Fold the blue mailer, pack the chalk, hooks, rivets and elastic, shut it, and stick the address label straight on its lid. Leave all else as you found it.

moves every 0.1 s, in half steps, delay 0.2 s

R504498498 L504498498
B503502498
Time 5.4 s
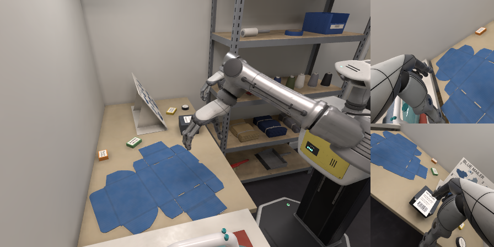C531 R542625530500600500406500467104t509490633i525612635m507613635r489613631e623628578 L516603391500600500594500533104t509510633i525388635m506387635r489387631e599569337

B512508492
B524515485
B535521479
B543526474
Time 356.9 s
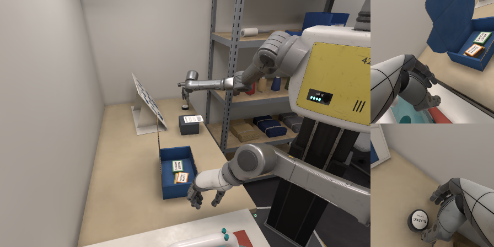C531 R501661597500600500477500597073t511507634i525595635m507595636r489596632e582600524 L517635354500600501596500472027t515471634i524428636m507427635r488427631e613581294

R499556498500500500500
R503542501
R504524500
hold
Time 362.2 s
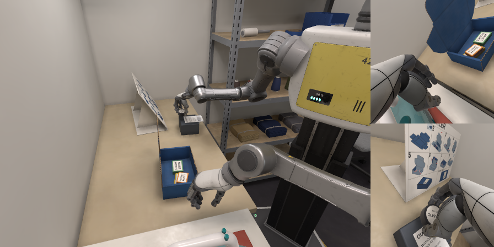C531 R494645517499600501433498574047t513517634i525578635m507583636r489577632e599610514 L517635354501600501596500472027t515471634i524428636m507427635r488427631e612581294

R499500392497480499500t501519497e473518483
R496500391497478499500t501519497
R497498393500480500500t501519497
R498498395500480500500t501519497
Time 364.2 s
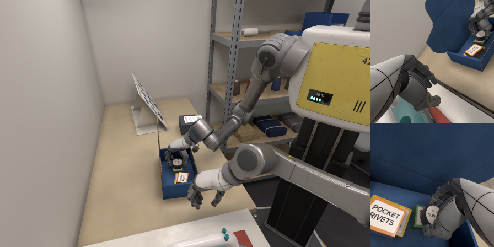C531 R490667432499600500404499528047t513517634i525578635m507583635r489577631e577630487 L517635354500600501596500472027t515471634i524428636m507427635r488427631e612581294

Rt500519497
Rt500519497
Rt500510499i499495499m500497499r500498500
Rt500501500i500500501m500499500r500499500
Rt500499500i500501500m500501500r500501500
hold
Rt500499500i500501500m500501500r500502500
Ri500501500m500501500
Rt499496500i500505500m500505500r500505500
Rt499494500i500511500m500508500r500511500
Rt499493500i500512500m500509500r500514500
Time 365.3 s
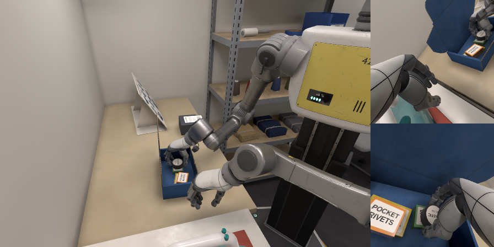C531 R490668432499600500404499528052t513514634i525580636m507585635r489579632e577630487 L517635354500600501596500472027t515471634i524428636m507427635r488427631e612581294

Rt499496500m500505500
Ri500504500
hold
hold
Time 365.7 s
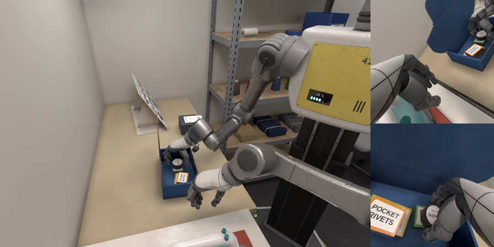C531 R490668432499600500404499528070t511507634i525593636m507594635r489593632e577630487 L517635354500600501596500472027t515471634i524428636m507427635r488427631e612581294

Rt500501500
R502474499
R502432499
R502406510e467494505
R503408529502502499500e468488517
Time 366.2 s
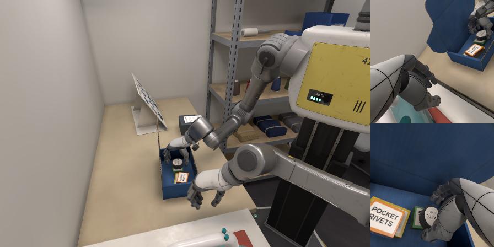C531 R490663432499600500404499528070t512508634i525594636m507594635r489594632e577630487 L517635354500600501596500472027t515471634i524428636m507427635r488427631e612581294

R505424554502504499500
R504444578500504500500
R506460593500504500500
R506468599500506500500
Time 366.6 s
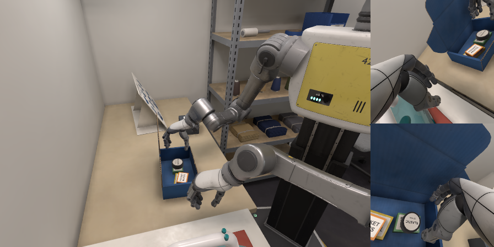C531 R490646441499600500404499530070t512508634i525594636m507594635r489594632e573627491 L517635354501600501596500472027t515471634i524428636m507427635r488427631e612581294

R507472601e534460562
R506472599502504499500e536458561
R506472599502506499500e536458552
R506472599501506502500e539458547
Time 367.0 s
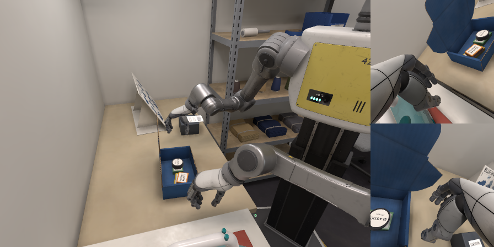C531 R491639463500600500405500532070t512508634i525594636m507594635r489594632e580620505 L517635354500600501596500472027t515471634i524428636m507427635r488427631e612581294

R505478576501504502500e531468535
R504488535
hold
hold
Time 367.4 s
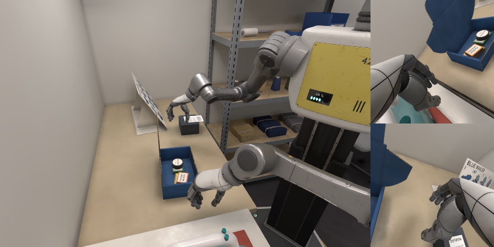C531 R492634481500600499407500536070t512508634i525594636m507594635r489595632e588611515 L517634354500600501596500472027t515471634i524428636m507427635r488427631e612581294

hold
R504498500
hold
R505498502
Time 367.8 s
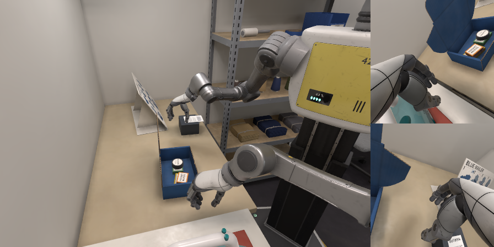C531 R491634481500600500407500536070t512508634i525594636m507594635r489594632e589610515 L517635354501600501596500472027t515471634i524428636m507427635r488427631e612581294

R504498500
hold
hold
hold
R502498499 L504498498
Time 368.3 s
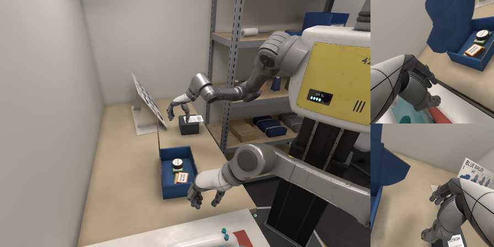C531 R492634481500600500407500536070t512508634i525594636m507594635r489594632e589610515 L517635354500600501596500472027t515471634i524428636m507427635r488427631e612581294

R501498497 B500500499
R500498494 L505498496 B500500498
R499498492 L504498494500498500500 B499500497
R498498490500498500500 L505498491 B499500495
R497498488 L506498489500498500500 B499500494
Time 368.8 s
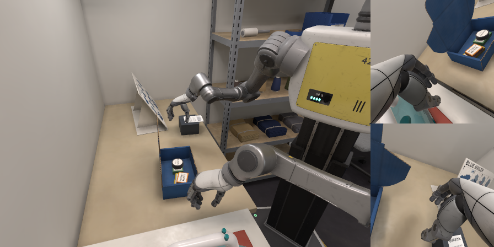C531 R492635480500600500407500536070t512508634i525594636m507594635r489594632e589611515 L517635354500600501596500472027t515471634i524428636m507427635r488427631e612580293

R496498484500498500500 L507498486500496500500 B499500493
R494498481500496500500 L508498484 B498500492
R492498480500496500500 L508498484500496500500 B498501491
R491498478500496500500 L509498481 B498501490
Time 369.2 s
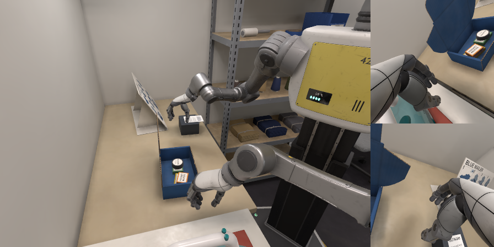C531 R492635481500600500407500536070t512508634i525594636m507594635r489594632e588612515 L517635354501600501596499473027t515471634i524428636m507427635r488427631e612581293

R491496473501496502500 L511498478500496500500 B498500489
R489498472500494500500 L510498477500494500500 B497500488
R486500471500494500500 L509498475500494500500 B497500487
R487498469498494501500 L511498474500494500500 B497500486
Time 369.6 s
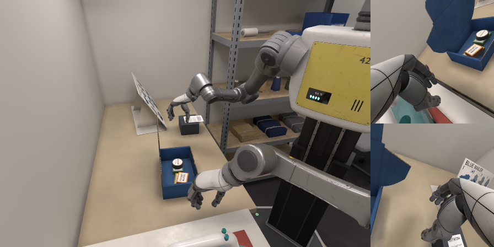C531 R492634481500600501407499536070t512508634i525594636m507594635r489594632e587613516 L517635354501600501596499472027t515471634i524428636m507427635r488427631e612581292

R486496465498494501500 L512498471500494500500 B497501485
R485496463500494500500e462504492 L513498469498494501500 B497501484
R486496460500494500500 L514498466498494501500 B497500484
R483498459500494500500 L512498467500494500500 B497500483
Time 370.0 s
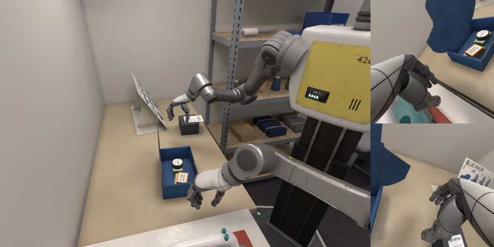C531 R492635481500600500407500536070t512508634i525594636m507594635r489594632e586615517 L517635354501600501596499473027t515471634i524428636m507427635r488427631e611581292

R481498458500492500500 L512498465500494500500 B496501482
R480498456500492500500 L513498464500492500500 B496501481
R481498454498492501500 L516498461500492500500 B496500480
R480496452499492503500 L516498461500492500500 B496500479
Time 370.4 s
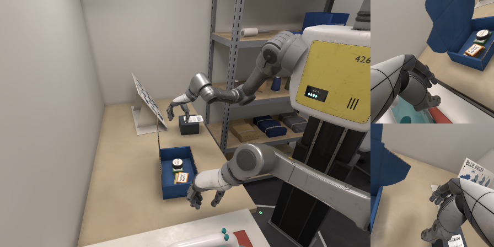C531 R492635481500600500407500536070t512508634i525594636m507594635r489594632e584617518 L517635354501600500596499472027t515471634i524428636m507427635r488427631e610581291

R478498453501492502500 L516498459500492500500 B496501479
R478498451500492500500e454504482 L516498459500492500500e524492479 B496501478
R479498448500490500500e454504482 L517500456500490500500e526492479 B496501478
R479498448498490501500e455506480 L517500456500490500500 B495501478
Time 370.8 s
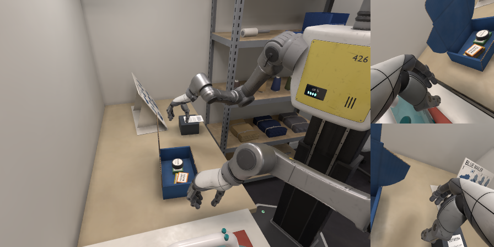C531 R492635481499600501407499536070t512508634i525594636m507594635r489594632e583619518 L517634354501600500596500472027t515471634i524428636m507427635r488427631e609581289

R478498446498490501500 L516498455500492500500 B495500477
R477496444498490501500 L518496454500492500500 B495500476
R475496445500492500500 L518498454500490500500 B495501476
R475498445500492500500 L518500454500490500500 B495501476
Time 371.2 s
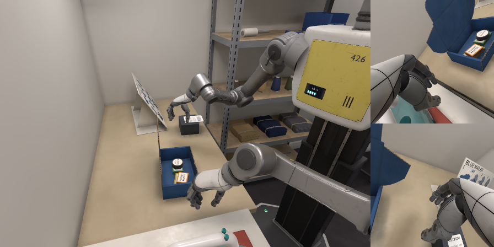C531 R492635481499600500407499536070t512508634i525594636m507594635r489594632e582620519 L516634354500600501596500472027t515471634i524428636m507427635r488427631e608580288

R476496443498490501500 L517498452500490500500 B496501476
R474496442498490501500 L517498452500490500500 B496501476
R475498443500490500500 L517500452500490500500 B495501475
R475498443500490500500e457500474 L517498452500490500500 B495500475
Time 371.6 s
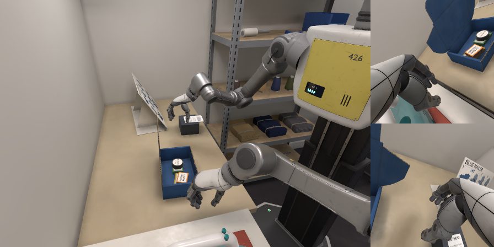C531 R492634481500600500407500537070t512508634i525594636m507594635r489594632e581622519 L516634354500600501596500472027t515471634i524428636m507427635r488427631e607579287

R475496443499490503500e457498474 L520496453500492500500 B495500476
R475496443499490503500 L518500454500492500500 B495501476
R476498443500490500500 L517500452500490500500 B495501475
R476498443500490500500 L516498450500490500500e526488479 B495501475
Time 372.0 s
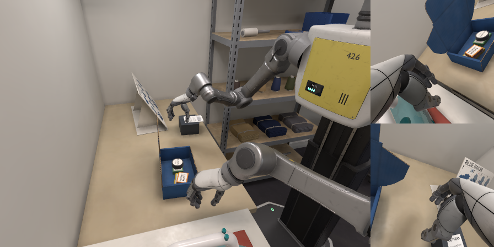C531 R492635481500600500407499537070t512508634i525594636m507594635r489594632e581622519 L516634354500600501596500472027t515471634i524428636m507427635r488427631e606578286

R475498443498490501500 L517500452500490500500e526486479 B495501476
R475498445498490501500 L518498454498490501500 B495500477
R476496447500490500500 L517498456500490500500 B495500477
R476498447500492500500 L517498456500492500500 B495501477
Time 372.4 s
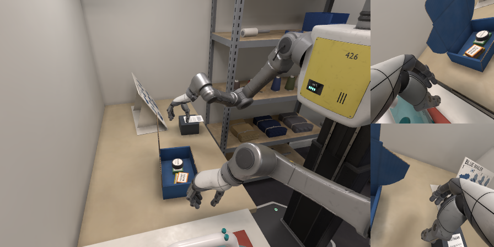C531 R492635481500600500407500537070t512508634i525594636m507594635r489594632e582622518 L516635354500600501596500472027t515471634i524428636m507427635r488427631e604576284

R476498447498492501500 L516498455500492500500 B496501477
R476498447499490503500 L515498457500490500500 B496501477
R477498449501490502500 L516500459499490498500 B496501478
R479498454500492500500 L516500459499492498500 B496500479
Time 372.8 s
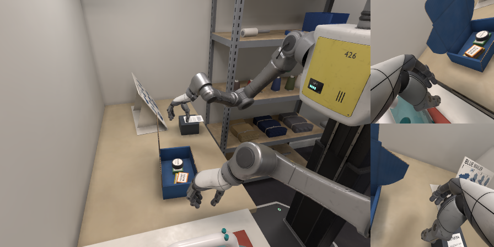C531 R492634482500600500407500537070t512508634i525594636m507594635r489594632e583622516 L516634354500600501596500472027t515471634i524428636m507427635r488427631e603575283

R481498454498492501500e469492478 L514498460500492500500 B496500479
R480498456498492501500 L513498462498492501500 B496501480
R480496456500492500500 L513498464500494500500 B496501481
R480498456500492500500 L513498464500494500500 B496500481
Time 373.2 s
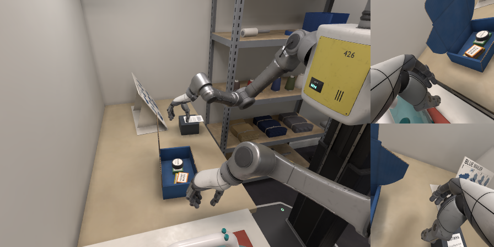C531 R492635482500600500407500537070t512508634i525594636m507594635r489594632e584621516 L516635355501600501596500472027t515471634i524428636m507427635r488427631e602573283

R481498458499494503500 L514498466500492500500 B496500482
R483498464499494503500 L511498469500492500500 B496501483
R486498465500494500500 L509498470500494500500 B497501484
R486498465500494500500 L511498469500494500500 B497500485
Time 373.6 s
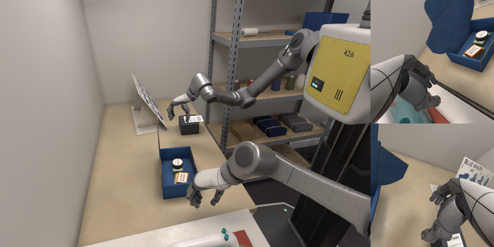C531 R492635482499600500407499537070t512508634i525594636m507594635r489594632e585620515 L516635355501600501596500472027t515471634i524428636m507427635r488427631e601572283

R484498467500494500500 L510500472500494500500 B497500486
R487498473500494500500 L510498477498494501500 B497501486
R487496473498494501500 L511498478 B498501487
R489498474498496501500 L509498479500496500500e510490492 B498500489
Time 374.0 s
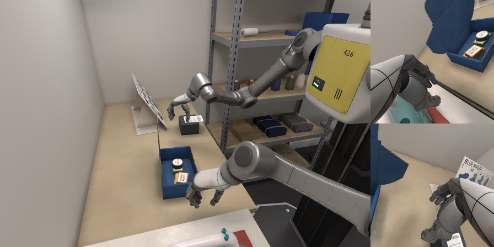C531 R493635482500600501407500537070t512508634i525594636m507594635r489594632e586619514 L516635355500600501596500472027t515471634i524428636m507427635r488427631e600570282

R491500478501496502500 L507498480500496500500e508488493 B498500490
R491498482501496502500 L507498484500496500500 B498500491
R493498483 L507498486 B498500492
R494498485498498501500 L505498487500498500500 B499500493
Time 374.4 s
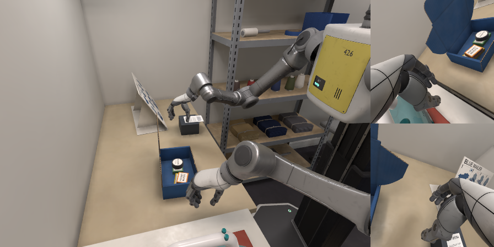C531 R493635482500600501407499537070t512508634i525594636m507594635r489594632e588619513 L516635355500600501596500471027t515471634i524428636m507427635r488427631e599568282

R495498487 L506498489500498500500 B499500494
R496498491500498500500 L503498492500498500500 B499500495
R498498494 L504498494500498500500 B499500496
R500498496500498500500 B499500497
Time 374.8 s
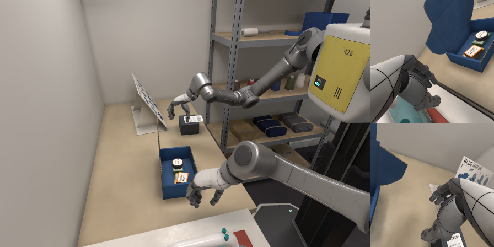C531 R492635482499600500407500538070t512508634i525594636m507594635r489594632e588618513 L516635355501600501596500471027t515471634i524428636m507427635r488427631e599567282

R501498497 L504498498
hold
hold
L491466532500490504500t500501500i500499500m500499500r500499500
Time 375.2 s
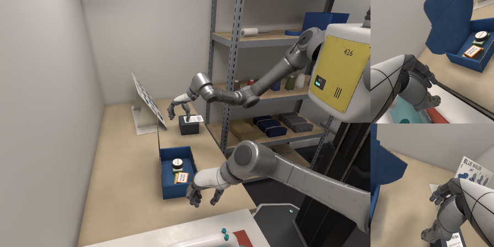C531 R493634483500600500407500537070t512508634i525594636m507594635r489594632e589618513 L516635355501600501596500471027t515471634i524428636m507427635r488427631e599566282

L482434561500478511500t499503500i500497500m500497500r500497500
L480422573501474513500
L479422576499476513500
L478424574498476512500
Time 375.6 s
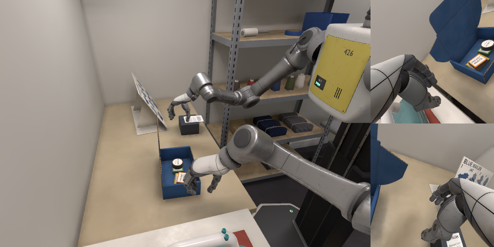C531 R493634482500600500407500537070t512508634i525594636m507594635r489594632e589618513 L513626363496600501598505481031t515473634i524426636m507425635r488425631e595569285

L478422574500474511500e421506565
L476424574500476511500e418500575
L473428576498478512500e419500583
L465436577498480512500e421496591
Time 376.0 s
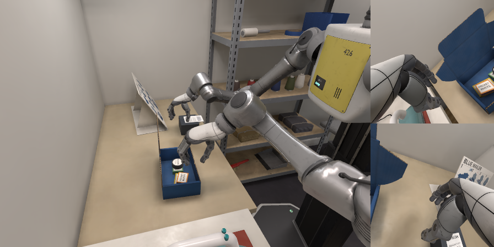C531 R493634483500600500407500537070t512508634i525594636m507594635r489594632e589618513 L507609379487599500599513500033t515474634i524425636m507425635r488424631e580572297

L456448578498482512500e427492595
L444468579499488509500e437492593
L434486577499496507500e449494586
L428494573499500507500e458494582
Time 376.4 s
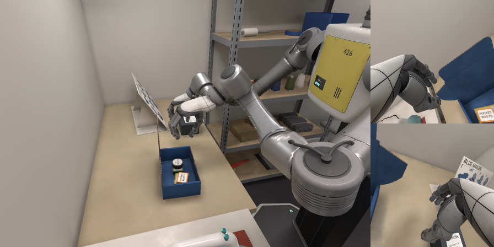C531 R493634483500600500407500537070t512508634i525594636m507594635r489594632e589618513 L500598393480598497597520514033t515474634i524425636m507425635r488424631e564571315

L431498565499500509500e468496574
L460500540e481496544
Le495502515
L501498497
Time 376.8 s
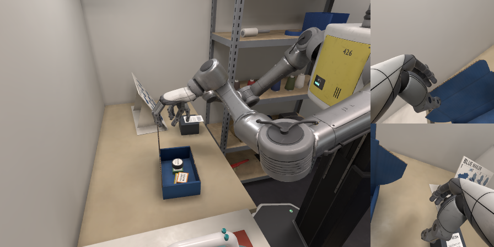C531 R493635483500600500407500537070t512508634i525594636m507594635r489594632e589618513 L483596410475597495596525516033t515474634i525425636m507424635r488424631e554569334

hold
L501504497t500497500i500503500m500501500r500501500
L497526497t501494500i500507500m500505500r500504500
L490548496500502500500t501494500r500504500
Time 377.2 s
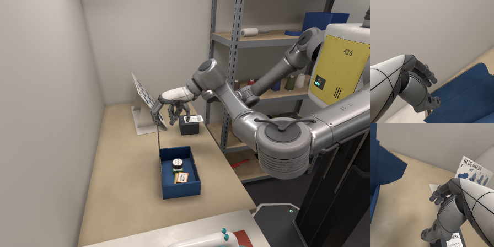C531 R493634483500600500407500537070t512508634i525594636m507594635r489594632e589618513 L482596411474597496595526516033t515474634i524425636m507425635r488424631e553569336

L486558493t501495500i500507499m500505500r500504500
L488554492503502501500t501496500i500507499m500505500r500504500e510524498
L495556493t501496500i500507500m500505500r500504500e506518500
Lt501496500i500509499m500505500r500504500
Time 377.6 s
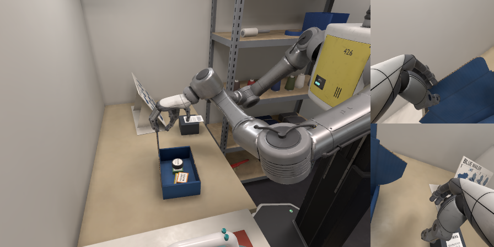C531 R493634483499600500407499537070t512508634i525594636m507594635r489594632e589618513 L479602410472596497595528515021t516467634i525428636m507430635r488429631e555573335

Lt501496500i499517497m500505500r500504500
Lt501496500i498521498m500505500r500504500
Lt501496500i498482497m500505500r500504500
L507516501498502494500t501497500i498473497m500505500r500505500
